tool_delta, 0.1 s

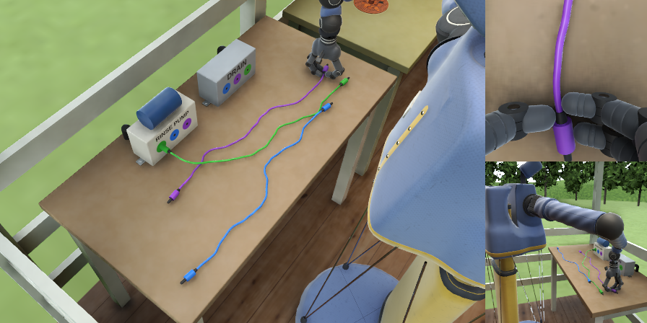R 314 1271 1362, 4 100 7, -85 0 53, 11, tips 0 -21 159, 15 5 159, -15 18 160. Base. Camera 1274, 0 81 59, 100 0 0

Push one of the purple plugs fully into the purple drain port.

R500498503500500500489t500511496i500495497m500492497 B500500500
